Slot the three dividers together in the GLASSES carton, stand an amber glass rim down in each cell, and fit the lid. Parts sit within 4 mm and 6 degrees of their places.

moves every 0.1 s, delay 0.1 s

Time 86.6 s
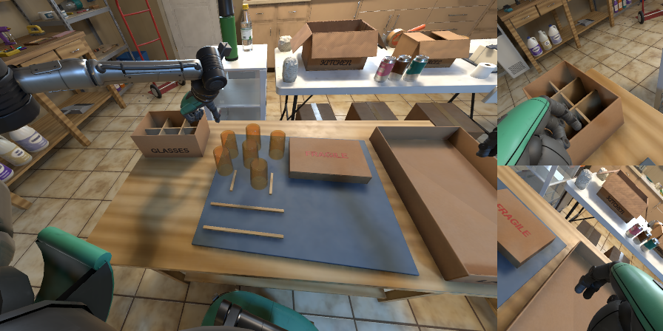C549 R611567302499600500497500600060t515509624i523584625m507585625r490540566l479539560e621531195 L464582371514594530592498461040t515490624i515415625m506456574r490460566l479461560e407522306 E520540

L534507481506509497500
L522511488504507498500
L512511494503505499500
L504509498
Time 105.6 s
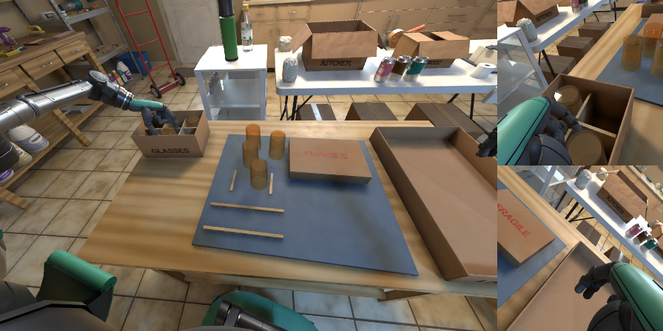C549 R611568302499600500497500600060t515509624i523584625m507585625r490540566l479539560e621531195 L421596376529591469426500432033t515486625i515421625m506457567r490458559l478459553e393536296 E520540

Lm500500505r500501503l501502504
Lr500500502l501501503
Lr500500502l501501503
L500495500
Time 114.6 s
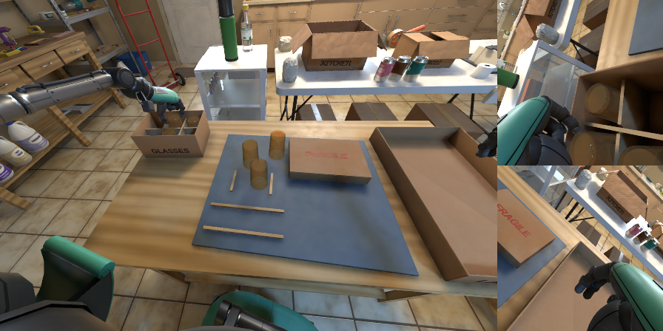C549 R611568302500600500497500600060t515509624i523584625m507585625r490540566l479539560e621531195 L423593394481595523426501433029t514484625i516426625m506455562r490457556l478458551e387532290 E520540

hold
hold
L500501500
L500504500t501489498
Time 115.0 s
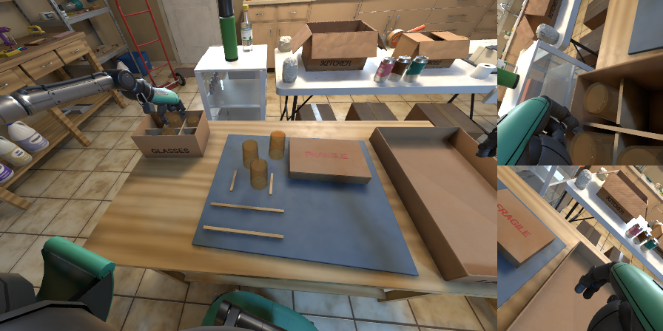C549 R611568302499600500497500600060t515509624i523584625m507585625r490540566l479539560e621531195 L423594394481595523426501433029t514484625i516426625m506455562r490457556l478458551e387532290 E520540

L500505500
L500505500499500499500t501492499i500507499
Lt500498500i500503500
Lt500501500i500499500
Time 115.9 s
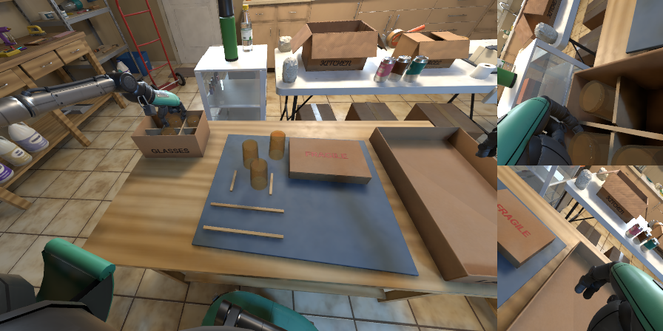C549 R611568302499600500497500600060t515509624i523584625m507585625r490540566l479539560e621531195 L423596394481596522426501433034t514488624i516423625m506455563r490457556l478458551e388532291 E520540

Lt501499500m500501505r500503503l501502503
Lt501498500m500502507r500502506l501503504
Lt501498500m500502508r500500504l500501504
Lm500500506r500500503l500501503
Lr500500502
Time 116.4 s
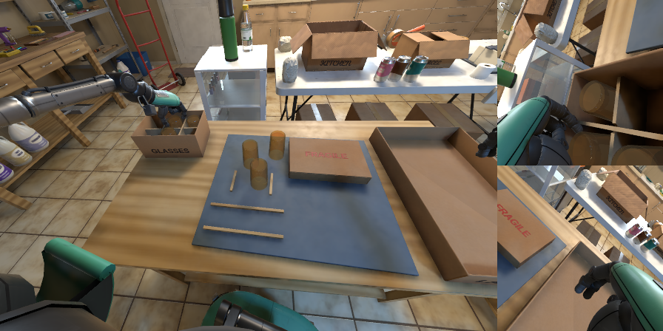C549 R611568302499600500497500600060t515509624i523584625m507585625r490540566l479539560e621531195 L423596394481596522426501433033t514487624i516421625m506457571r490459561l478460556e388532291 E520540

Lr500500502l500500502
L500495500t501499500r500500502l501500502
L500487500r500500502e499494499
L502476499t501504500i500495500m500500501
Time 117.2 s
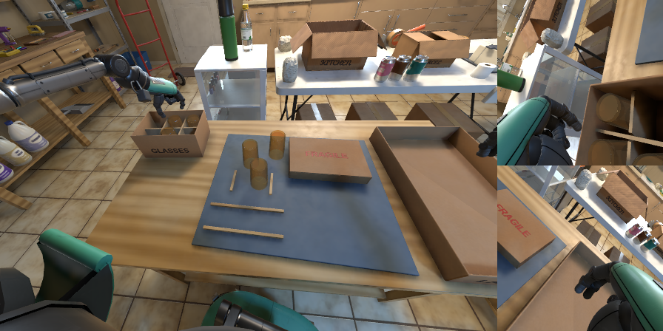C549 R611567302499600500497500600060t515509624i523584625m507585625r490540566l479539560e621531195 L427583391481595523425501434039t515490624i516417625m506456574r490460565l479461559e386529288 E520540

L551501472501500502500
L551502471502500502500
L551503470e503497504
L550502471501501501500e507493509
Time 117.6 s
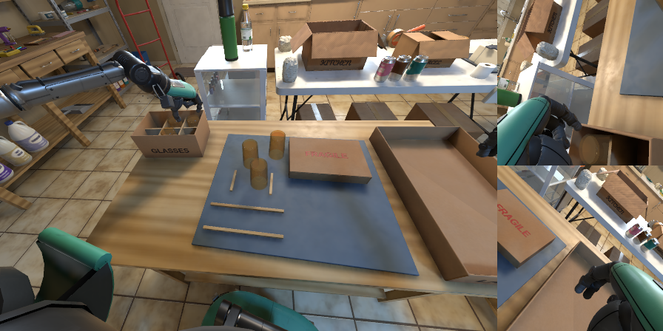C549 R611568302499600500497500600060t515509624i523584625m507585625r490540566l479539560e620531195 L447583380478594526425501434040t515491624i516416625m506456574r490460566l479461559e386529288 E520540

L550502471501501501500
L551503471502501501500
L551503471502501501500
L550502471501500502500
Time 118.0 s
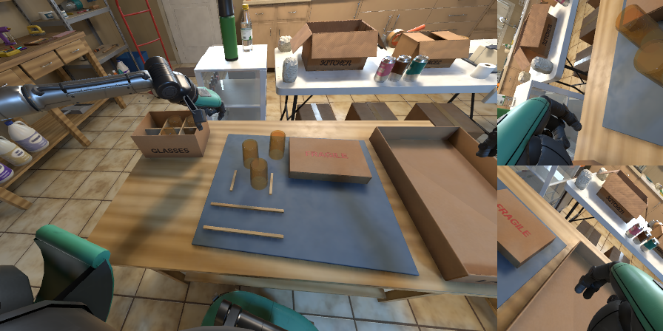C549 R611568302500600500497500600060t515509624i523584625m507585625r490540566l479539560e621531195 L467584368477593528424501435040t515491624i516416625m506456574r490460566l479461559e391527294 E520540

L549502471501500502500e525492523
L546502473e527490522
L540502477501501501500
L531500482
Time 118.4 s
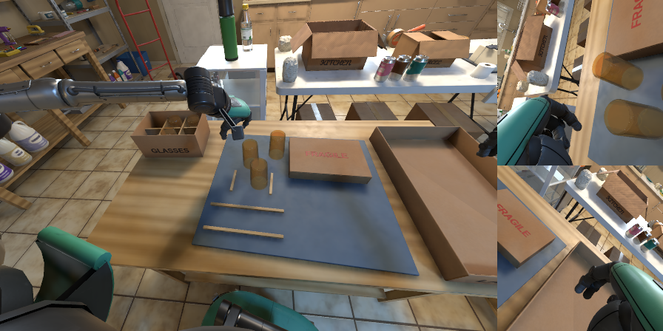C549 R611568302500600500497500600060t515509624i523584625m507585625r490540566l479539560e620531195 L484586358475592530424500435040t515491624i516416625m506456574r490460566l479461559e399525301 E520540

L521501487
L513500493501500500500
hold
L501500499
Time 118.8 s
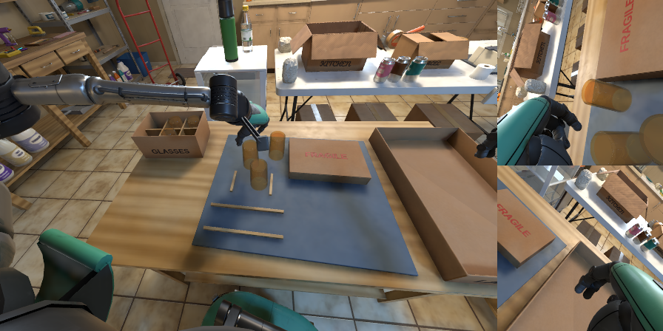C549 R611568302499600500497500600060t515509624i523584625m507585625r490540566l479539560e621531195 L494586353474591531424500435040t515491624i516416625m506456574r490460566l479461559e406524306 E520540

hold
hold
L499505500499500500500
L498511500
L497516500
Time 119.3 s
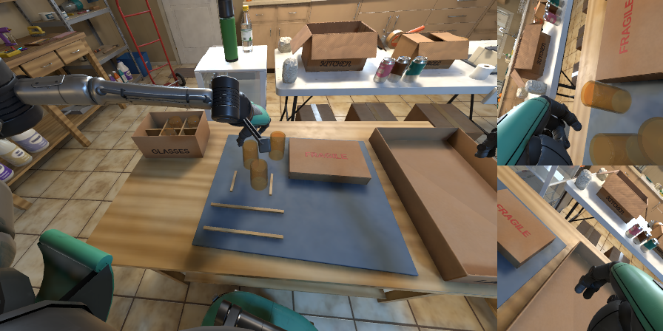C549 R611568302499600500497500600060t515509624i523584625m507585625r490540566l479539560e621531195 L494588353474592530424500435040t515491624i516416625m506456574r490460566l479461559e406525306 E520540

L498516500
L499515499
L500511499
L500507500
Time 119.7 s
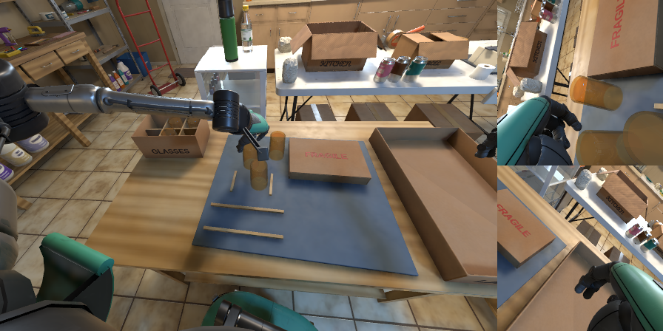C549 R611568302499600500497500600060t515509624i523584625m507585625r490540566l479539560e621531195 L494593353474592530424500435040t515491624i516416625m506456574r490460566l479461559e406527306 E520540

hold
hold
Lt500497500i500503500
Lt500495500i500505500
hold
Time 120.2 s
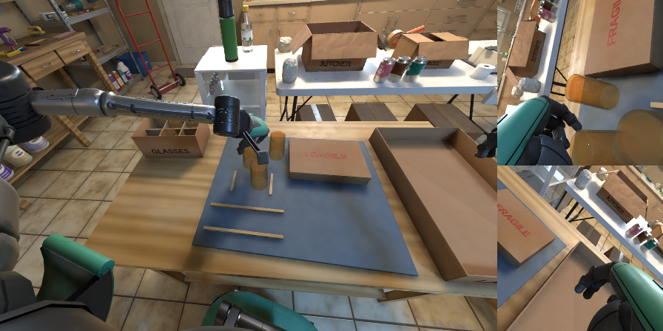C549 R611568302499600500497500600060t515509624i523584625m507585625r490540566l479539560e621531195 L494595353474592530424500435036t515489624i516419626m506456574r490460566l479461559e406528307 E520540

Lt500496500i500505500
Lt500496500i500505500
Li500505500
Lt500499500i500501500
Lt500495499i500505499m500500499l500500499
Lt501491499i501509499m500500497r500500497l500500497
Lt501490499i501510499l501500497
Lt501489499i501511499m500500497r500500497
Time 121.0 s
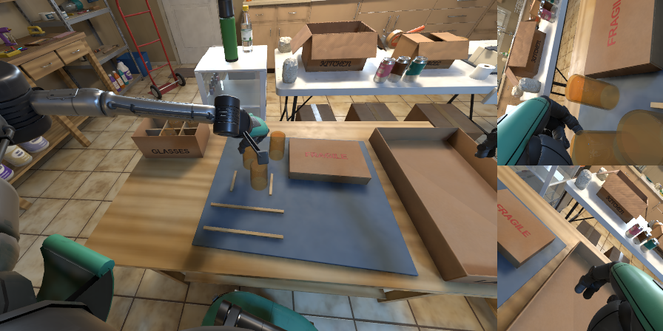C549 R611568302499600500497500600060t515509624i523584625m507585625r490540566l479539560e621531195 L494595353474592530424500435030t515484624i516424625m506456572r490460564l479461558e406528307 E520540

Lm500500497r500500497l501499498
Lm500500497l501500498
Lm500500497r500500497l500500498
Lm500500497r500500497l500500498
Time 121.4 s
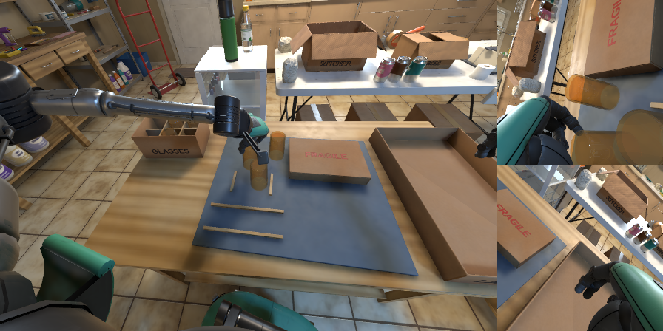C549 R611568302499600500497500600060t515509624i523584625m507585625r490540566l479539560e621531195 L494595353474592530424500435029t515484624i516425626m506456568r491460561l479460555e406528307 E520540

hold
L500494500m500500497r500499498l500499498e501493500
L500485500e500492499
L499472501e495489496
L495459502t500489499m500499498r499499499l500499499e493486493
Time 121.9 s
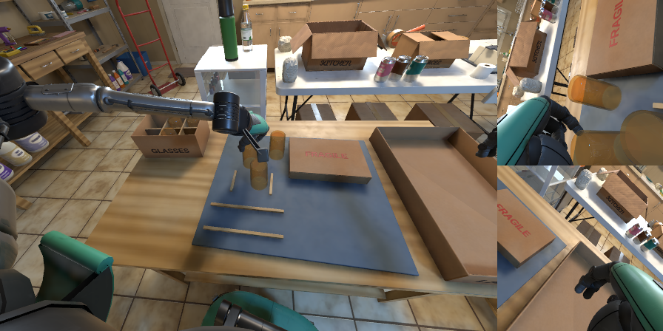C549 R611568302499600500497500600060t515509624i523584625m507585625r490540566l479539560e620531195 L494591352474592530424500435029t515484624i515424626m506456564r491459558l479460552e406524306 E520540

L489450504499499500500
L483445507
L474449512i501511498r500499499
L465456517
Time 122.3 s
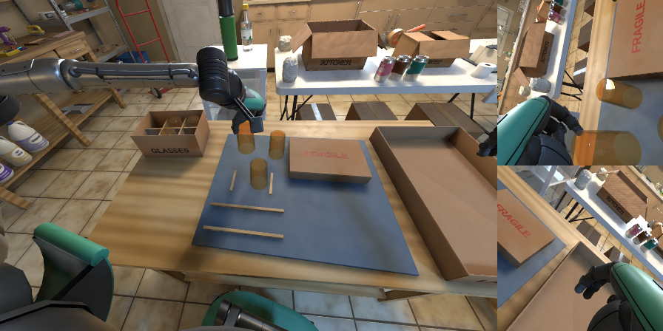C549 R611567302499600500497500600060t515509624i523584625m507585625r490540566l479539560e620531195 L488571355474592530424500435030t515484625i515424626m506455562r490459557l478459551e399519300 E520540

L455469521500499500500
L449482524
L445493525e477511477
L444498525e480510478
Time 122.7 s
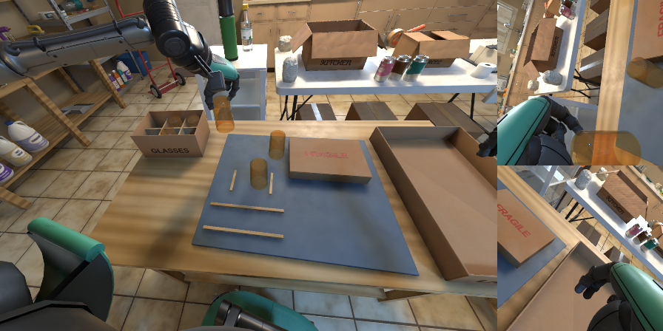C549 R611567302499600500497500600060t515509624i523584625m507585625r490540566l479539560e621531195 L470560363474592529425500434030t515484625i516425626m506455562r490458556l478459551e389523292 E520540

L444500525500499501500e483509480
L444500525
L445500526
L444499526
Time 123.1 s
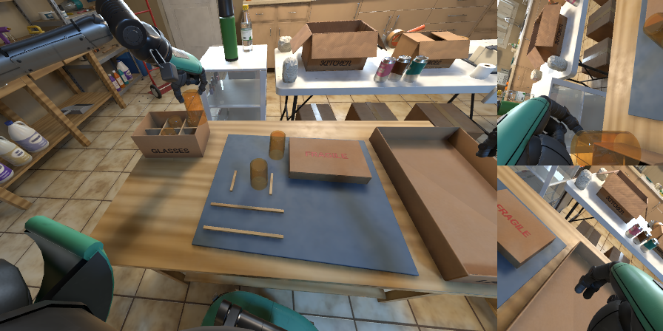C549 R611568302499600500497500600060t515509624i523584625m507585625r490540566l479539560e621531195 L448560374474592529425499434030t515484625i516425626m506455562r490458556l478459551e383527284 E520540

L444499525501499500500
L445499525
L445500525500499501500
L446500525
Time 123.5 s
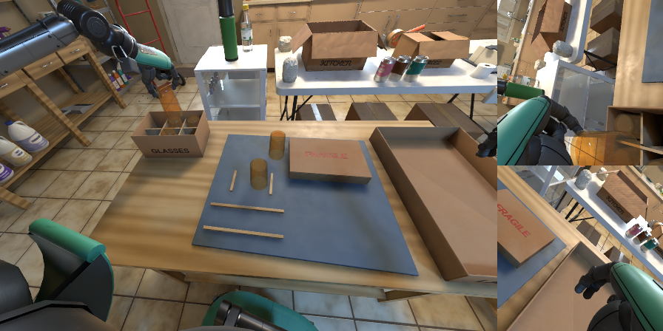C549 R611568302499600500497500600060t515509624i523584625m507585625r490540566l479539560e621531195 L426560384474592529426500433030t515484625i516425626m506455562r490458556l478459551e382528282 E520540

L450503523
L457508519
L469512514
L482514508501499500500
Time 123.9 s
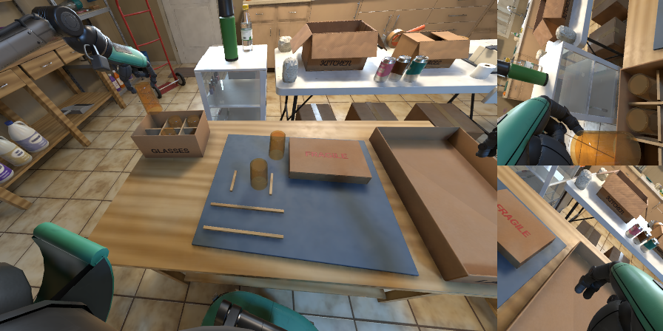C549 R611568302499600500497500600060t515509624i523584625m507585625r490540566l479539560e621531195 L408562392473592529426499433030t515484625i516425626m506455562r490458556l478459551e383528284 E520540

L493511503
L498506500
hold
hold
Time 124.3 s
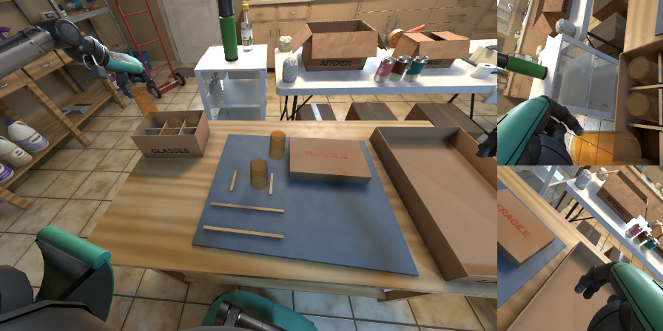C549 R611568302499600500497500600060t515509624i523584625m507585625r490540566l479539560e621531195 L403567395473592529426500432030t515484625i516425626m506455562r490458556l478459551e383529284 E520540

L502505500499500501500
L504513500
L504524500e500501501
L502531500e499502500
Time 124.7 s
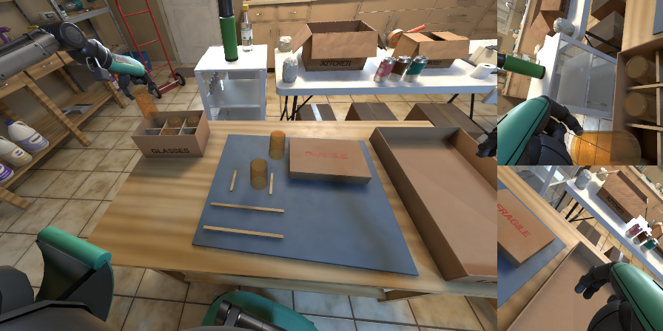C549 R611568302499600500497500600060t515509624i523584625m507585625r490540566l479539560e621531195 L404570395472592528426499432030t515484625i516425626m506455562r490458556l478459551e383530285 E520540

L500534500e500503500
L500536499e500505501
L500533499
L500530499
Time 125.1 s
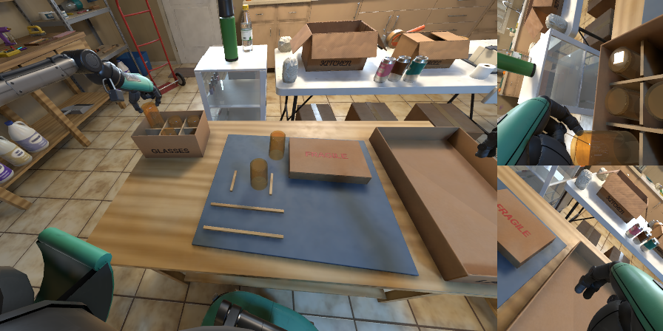C549 R611568302500600500497500600060t515509624i523584625m507585625r490540566l479539560e621531195 L405585395472592528426499432030t515484625i516425626m506455562r490458556l478459551e383531285 E520540

L500522500
L500516499
L500508499
hold
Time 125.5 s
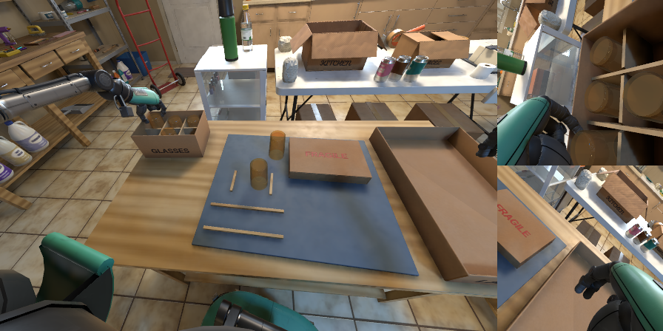C549 R611568302500600500497500600060t515509624i523584625m507585625r490540566l479539560e621531195 L405593395472592528426499432030t515484625i516425626m506455562r490458556l478459551e384532286 E520540

hold
hold
L500501501
L499503501501500499500
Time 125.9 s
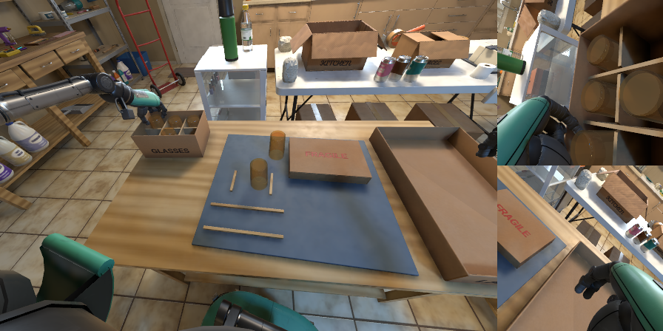C549 R611568302499600500497500600060t515509624i523584625m507585625r490540566l479539560e621531195 L405594395472592528426499432030t515484625i516425626m506455562r490458556l478459551e384532286 E520540

L500505501
L500504500t500492499i501508499r500499500
Lt500497500i500503500
Lt500501500i500499500r500501500
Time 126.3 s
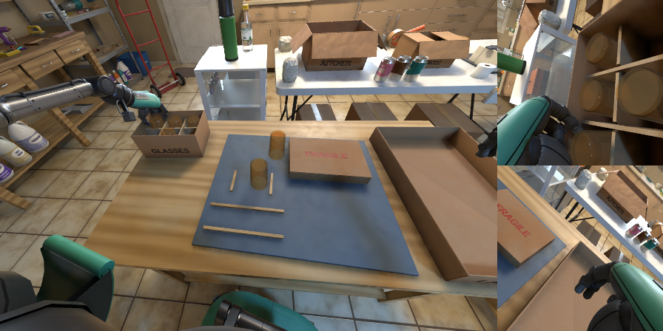C549 R611568302500600500497500600060t515509624i523584625m507585625r490540566l479539560e621531195 L405595395473592529426500432030t515484625i516425626m506455562r490458556l478459551e384533286 E520540

Lt500501500i500499500r500501500
Lt500502500i500498500
Lt500502500i500498500
hold
Lt500499500m500501503r500501502l500501501
Lm500502507r500501504l501503503
Lm500502508l500502505
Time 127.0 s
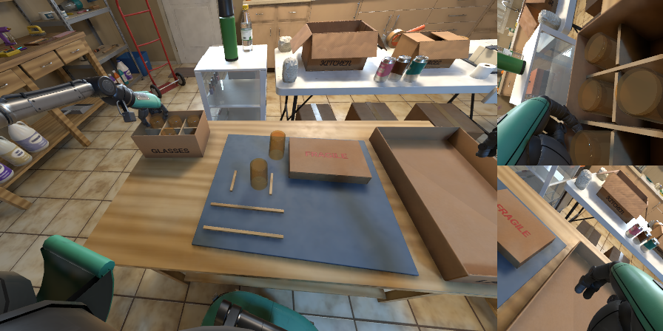C549 R611568302499600500497500600060t515509624i523584625m507585625r490540566l479539560e621531195 L405595395473592529426500432034t515487625i515421626m506455563r490459557l478459552e384533286 E520540

Lm500501507r500500506
Lm500499505l500500502
L500495500l501500502
L500486500r500500502
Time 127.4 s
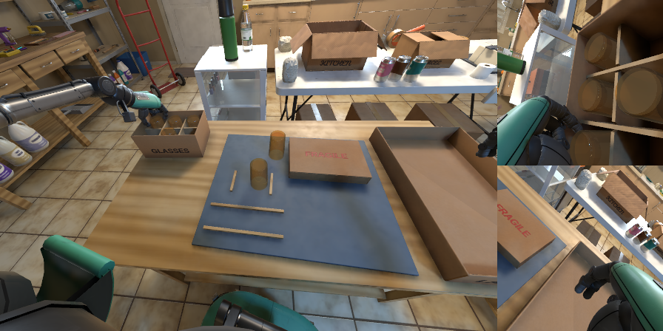C549 R611568302499600500497500600060t515509624i523584625m507585625r490540566l479539560e621531195 L405595395473592529426500432033t515486625i515421626m506457573r490460564l478461556e384533286 E520540

L503475498499500500500t500505500i500495500l500500502
L509466494498500498500
L521469487496500496500t500504500r500500501l500500502
L536483477493500494500m500500501
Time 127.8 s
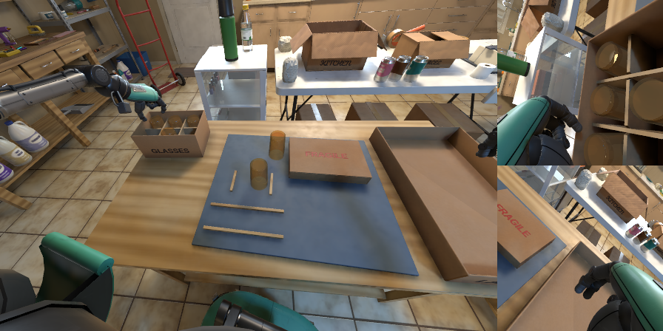C549 R611568302499600500497500600060t515509624i523584625m507585625r490540566l479539560e621531195 L406587394474592528426500432038t515490625i515417626m506456574r490460565l478461558e383532285 E520540

L546496471491501493500
L550501468490501492500
L550502468490501491500
L550502468490500491500
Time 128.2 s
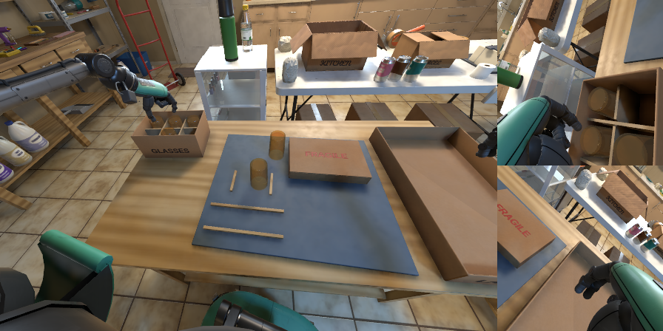C549 R611568302499600500497500600060t515509624i523584625m507585625r490540566l479539560e621531195 L425583381484597516426499433040t515491625i515416626m506456574r490460566l479461560e381532282 E520540

L550501468490500491500
L550501468490500491500
L550502468490501491500e501496505
L550502468490501490500e503495506
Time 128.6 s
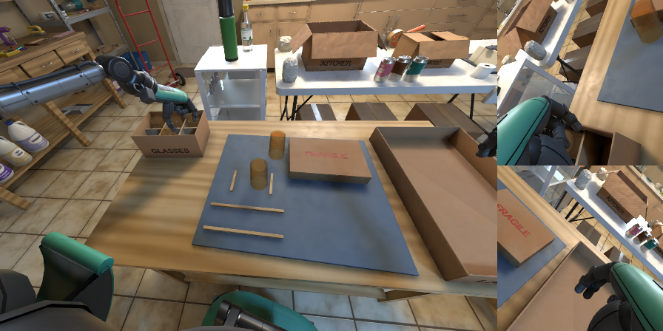C549 R611568302499600500497500600060t515509624i523584625m507585625r490540566l479539560e621531195 L443584370494600505426499433040t515491625i515416626m506456574r490460566l479461560e382532282 E520540

L550501468491501490500
L550502468490500491500
L550502468490500491500
L550502468490501491500
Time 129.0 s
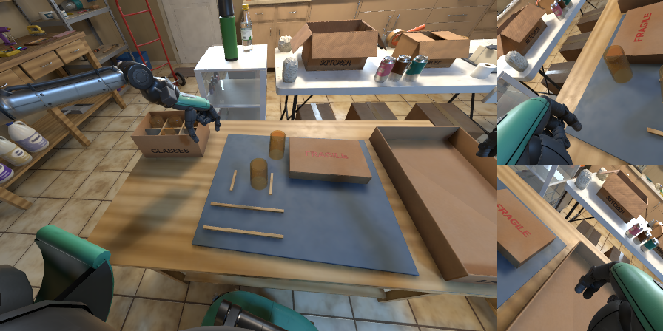C549 R611568302500600500497500600060t515509624i523584625m507585625r490540566l479539560e621531195 L466585354508599489425499434040t515491625i515416626m506456574r490460566l479461560e384530286 E520540

L549502468491501491500
L549501469491501491500e513495516
L546502471491500492500e512494515
L540501474492500493500
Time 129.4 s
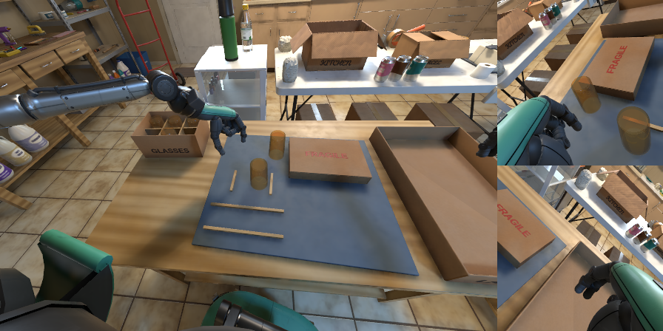C549 R611568302500600500497500600060t515509624i523584625m507585625r490540566l479539560e621531195 L487585341520595477424500435040t515491625i515416626m506456574r490460566l479461560e389528292 E520540

L532502479494500494500
L522500485496500495500
L513500491
L506500496499500499500
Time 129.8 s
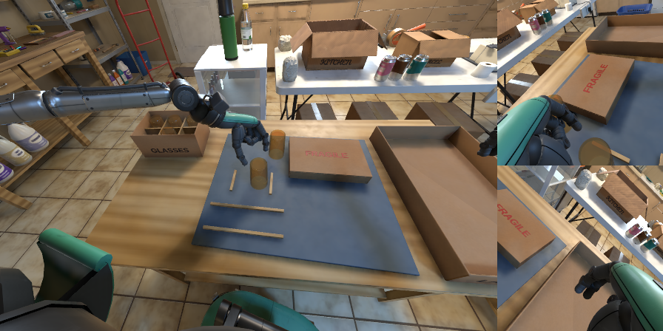C549 R611567302499600500497500600060t515509624i523584625m507585625r490540566l479539560e620531195 L498585333526591469424500435040t515491625i515416626m506456574r490460566l479461560e392528295 E520540

hold
hold
hold
hold
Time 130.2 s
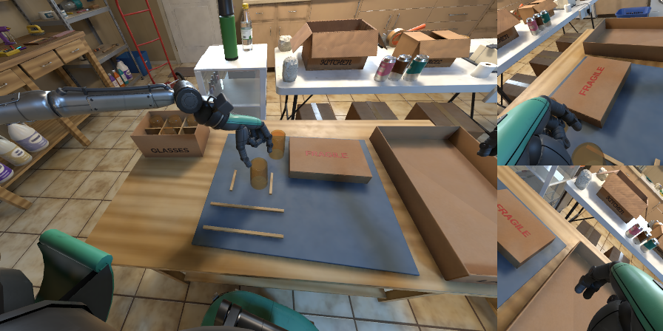C549 R611567302499600500497500600060t515509624i523584625m507585625r490540566l479539560e620531195 L500586332527591469424500435040t515491625i515416626m506456574r490460566l479461560e393528296 E520540

L498505500
L497510500
L498515500
L499516500500501499500
L499515500
